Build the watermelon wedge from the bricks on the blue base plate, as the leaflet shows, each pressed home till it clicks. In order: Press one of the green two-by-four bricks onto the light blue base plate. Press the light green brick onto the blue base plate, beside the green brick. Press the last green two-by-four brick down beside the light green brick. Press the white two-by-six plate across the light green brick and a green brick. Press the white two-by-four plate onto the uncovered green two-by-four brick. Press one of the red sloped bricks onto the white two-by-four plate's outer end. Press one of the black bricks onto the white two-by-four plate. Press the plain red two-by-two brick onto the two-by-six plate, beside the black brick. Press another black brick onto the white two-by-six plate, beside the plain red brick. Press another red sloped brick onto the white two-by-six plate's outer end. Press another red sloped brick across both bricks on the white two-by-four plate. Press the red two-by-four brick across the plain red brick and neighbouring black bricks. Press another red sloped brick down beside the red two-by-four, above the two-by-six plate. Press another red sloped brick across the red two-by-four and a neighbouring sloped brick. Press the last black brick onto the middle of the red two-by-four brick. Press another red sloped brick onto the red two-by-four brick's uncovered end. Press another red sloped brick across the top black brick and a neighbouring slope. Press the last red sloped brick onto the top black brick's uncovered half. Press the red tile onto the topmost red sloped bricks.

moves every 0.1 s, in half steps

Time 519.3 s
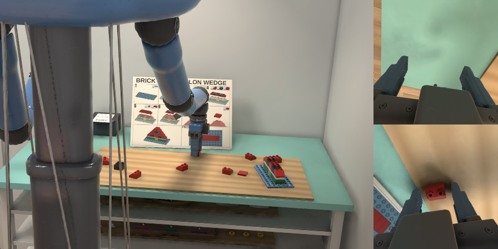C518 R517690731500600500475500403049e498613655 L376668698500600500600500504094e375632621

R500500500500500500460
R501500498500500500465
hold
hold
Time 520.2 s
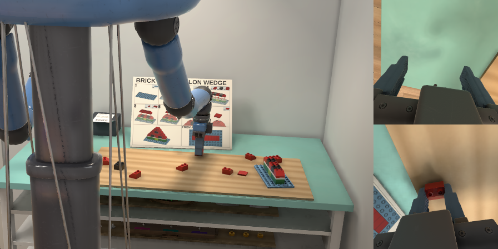C518 R521688728499600500487500401030e499615653 L376668698500600500600500504094e375632621

R558474450500456500500
R572466436500442500500
R585462428498432499500
R590462422498430499500
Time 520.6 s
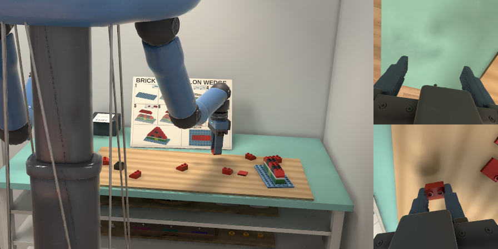C518 R538680713500600501533501406030e504622642 L376668698500600500600500504094e375632621

R590460422498430499500
R592460423498428499500
R592462423498428499500
R592468423498428499500
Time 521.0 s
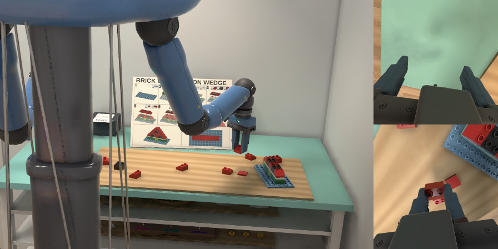C518 R559671696500600501577501437030e510624633 L376668698500600500600500504094e375632621

R590476422498428499500
R590488422498430499500
R590498425498430499500
R578508436500438500500
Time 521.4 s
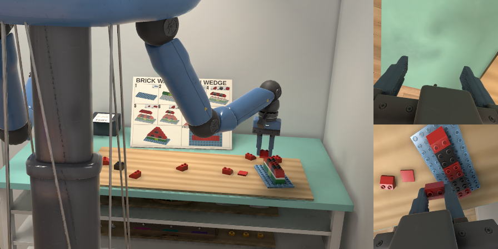C518 R578670679500600500599500485030e518624628 L376668698500600500600500504094e375632621

R563512446500450500500
R547514459498462499500
R532512472498474499500
R518506486498486499500
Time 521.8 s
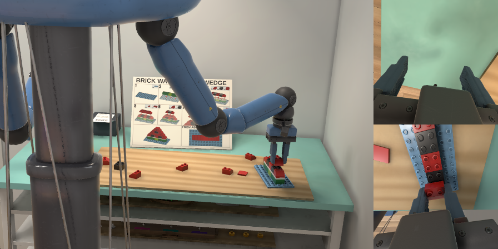C518 R588673671499600499599501511030e523622625 L376668698500600500600500504094e375632621

hold
hold
hold
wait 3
R500504500
